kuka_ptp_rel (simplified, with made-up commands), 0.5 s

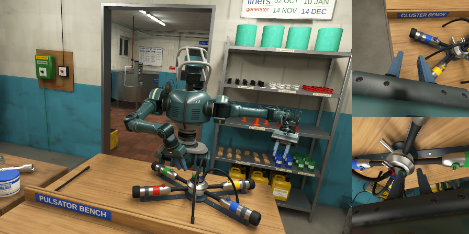R joints 75 8 -72 69 -87 85 84, 484 70 145, -21 39 -89, -47 -84 -26, 28. L joints 95 105 -87 104 -70 57 -26, 421 503 257, 65 -26 -71, -36 -93 1, 32. Torso joints 473. Base. Camera 1449 230 633, -95 -21 -24, -23 97 8

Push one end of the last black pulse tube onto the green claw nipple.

R: PTP_REL {A1 -0.57, A2 16.23, A3 -1.91, A4 12.34, A5 -8.31, A6 -4.24, A7 -9.35}
